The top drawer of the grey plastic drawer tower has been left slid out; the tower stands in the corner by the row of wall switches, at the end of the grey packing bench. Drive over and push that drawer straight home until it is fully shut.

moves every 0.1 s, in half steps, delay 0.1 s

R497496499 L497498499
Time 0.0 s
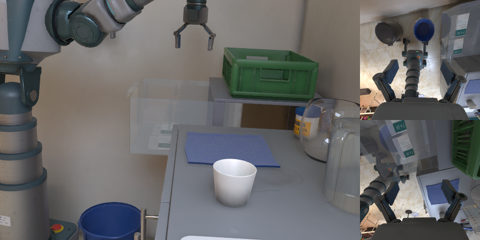C517 R511536560500600499597500475096e508474480 L423534618500600500597500475096e343492618

B499499495
B497496483
B495492467
R501498493 B492489452
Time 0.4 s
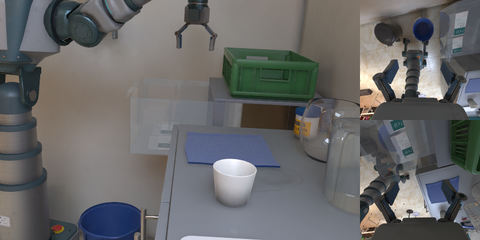C517 R514536552500600499596500470096e508474472 L429534615501600500596499470096e351492618

B490487441
B488485435
L498496496 B488485434
B489486437
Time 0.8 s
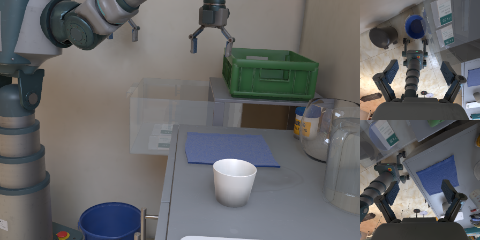C517 R523536523500600499589500455096e504474450 L450534599500600500589500455096e369491616

B490488444
B492491457
B495495472
B498498488
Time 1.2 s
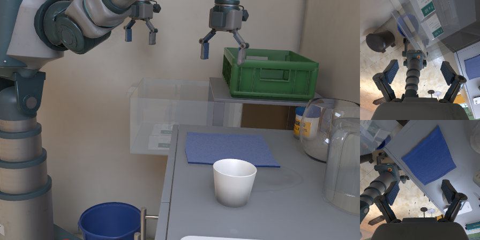C517 R527536494499600500581501441096e495474422 L467534580500600500581500441096e392492611

hold
hold
hold
hold
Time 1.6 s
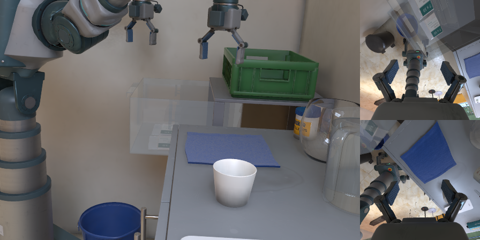C517 R526536495500600499581500441096e494473422 L466534581500600500581499441096e392492611

hold
hold
hold
hold
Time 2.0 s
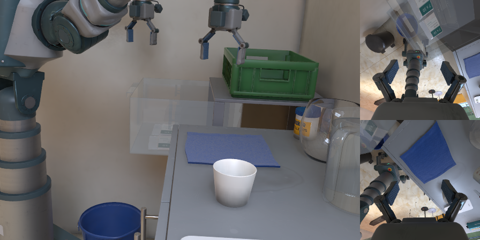C517 R527536494499600499581500441096e494474421 L467534581500600500581500441096e393492611

hold
L486504502497496493460
L475512502496490484460
L462524507494486476460
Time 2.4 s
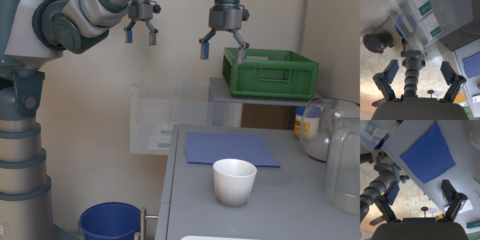C517 R527536494499600499581500441096e494474421 L466535581504600499582496443093e391492612

L450536510492482471460
L443552513490482470460
L441564514490482472460
L443574515490482472466
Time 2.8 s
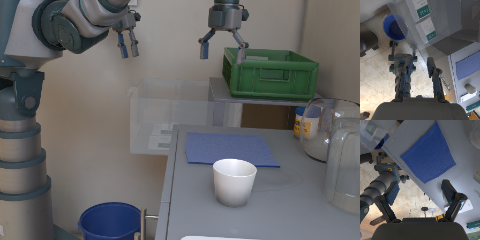C517 R526536494499600499581500441096e494474421 L455545584526596495586475455025e373500622

L450580514490482472500
L457584516490482470500e406572513
L464586517490482470500e408576504
L473590518490482472500e418582495
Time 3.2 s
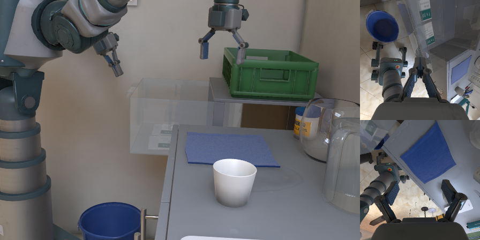C517 R526536494499600499581500441096e494474421 L444566588550586494582450471000e346520628

L482592518492482471500e427584487
L490594517491482469500e440582480
L501592517491480469500
L516586517491480469500
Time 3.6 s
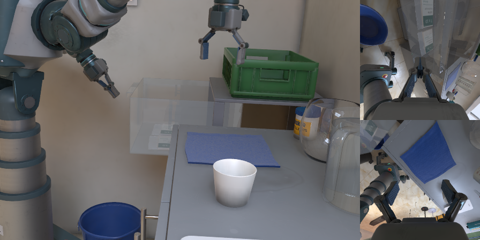C517 R526536494499600499581500441096e495474421 L442587592569573497572431486000e332538624

L529580518491480469500
L540560514494482470500
L549538508494482470500
L547516504494484476500
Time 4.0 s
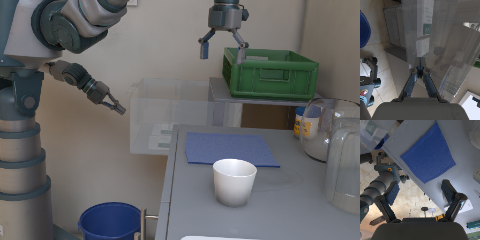C517 R526536494499600499581500441096e495474421 L451601594583555503555417500000e330558616

L542504502496490486500
L541498500
L541496500501498497500e543510499
L552496500e555506501
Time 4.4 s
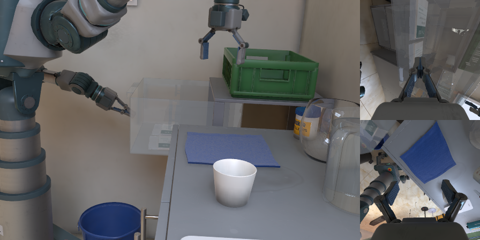C517 R526536494499600499581500441096e495474421 L459602594586550505550414503000e334564613

L565496499e567508500
L574496500e575508497
L579496497e580504495
L581496497e583500491
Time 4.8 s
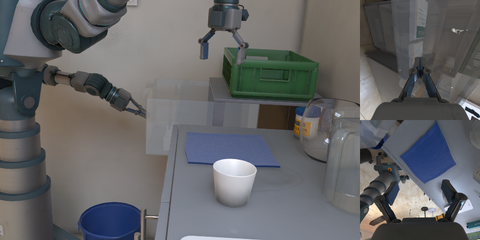C517 R526536494500600499581500441096e495474421 L476602594586550506550414503000e352565612

L581496497e582500488
L579496497e580498484
L581496497e581492481
L581496497e580488478
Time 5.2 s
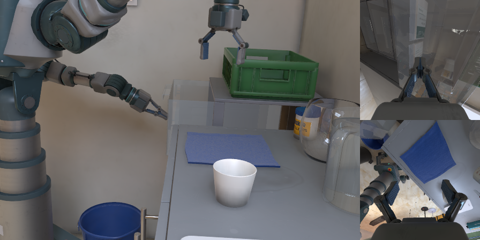C517 R526536494500600499581500441096e495474421 L494602593586550506550414503000e370564609

L578496496e579486476
L578496496e579484471
L576496496e579482467
L572496496e576478464
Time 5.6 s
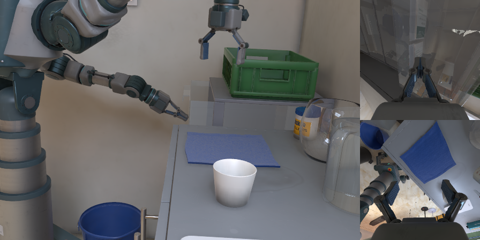C517 R526536494500600499581500441096e494474422 L512602592586550506550414503000e387561603

L566496496e569478463
L551494498e555480466
L534494499e541484474
L523494499e532486478
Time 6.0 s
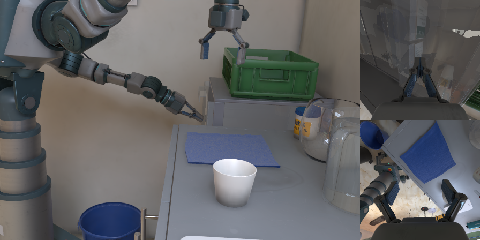C517 R527536494499600499581500441096e494474421 L524602592586550506550414503000e399556597

L519496499e526488480
L514496498e525490481
L513496499e521492483
L506494500e515494489
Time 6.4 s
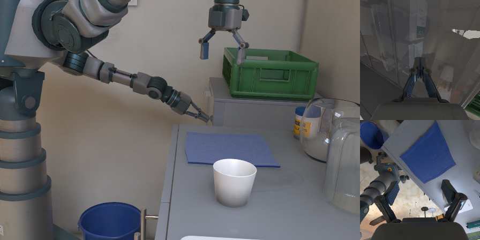C517 R527536494499600499581500441096e494474421 L528602592586550506550414503000e403555594

Le510496492
hold
hold
L483496501
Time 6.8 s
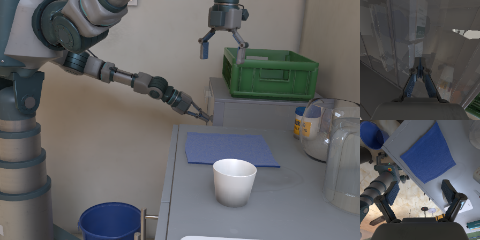C517 R526536494500600499581500441096e494474421 L528602592586550506550414503000e404554593

L463496500499500498540
L438496502499500498540
L421492503500498500540e430524544
L412490502500500500540e423518545
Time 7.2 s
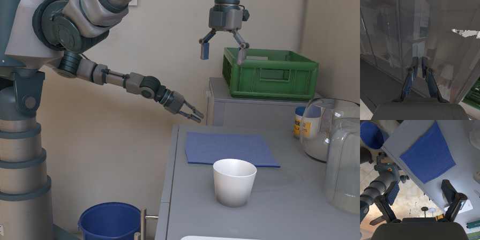C517 R527536494499600499581500441096e494474421 L519602592586550506550413503018e396558598

L410488503499500498540e421516539
L419486503499500498540e431512531
L435488501500500500535
L454490500
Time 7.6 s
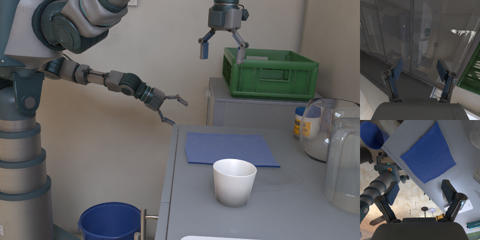C517 R526536494499600499581500441096e494474421 L500599593587549506549413503095e375562608

L470492500
L485494500
L494496500
hold
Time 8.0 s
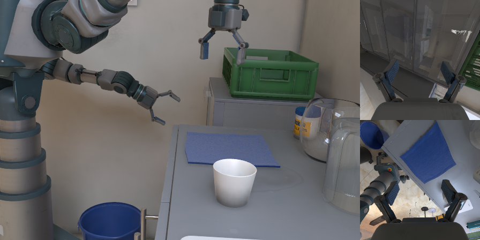C517 R527536494499600499581500441096e494474421 L496599593587550506550413503096e372563610

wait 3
L497496499
L496494500
L496494500
hold
hold
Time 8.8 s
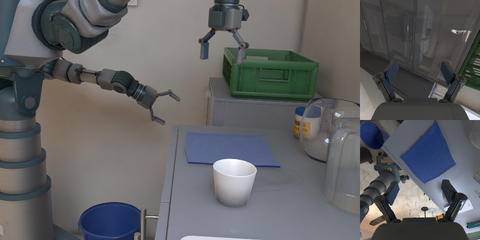C517 R527536494499600499581500441096e494474421 L496598593587550506550413503096e372563610

hold
hold
hold
hold
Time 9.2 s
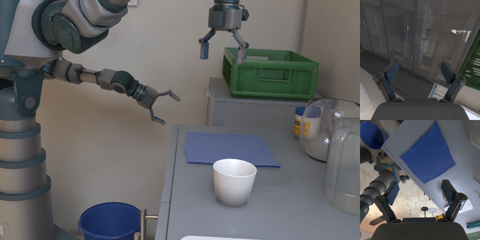C517 R527536494499600499581500441096e494474421 L496598593587550506550413503096e372563610

hold
hold
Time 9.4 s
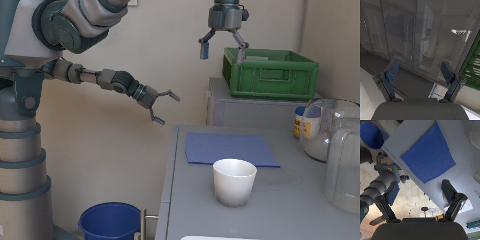C517 R527536494499600499581500441096e494474421 L496598593587550506550413503096e372563610

hold
hold
hold
hold
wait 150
done
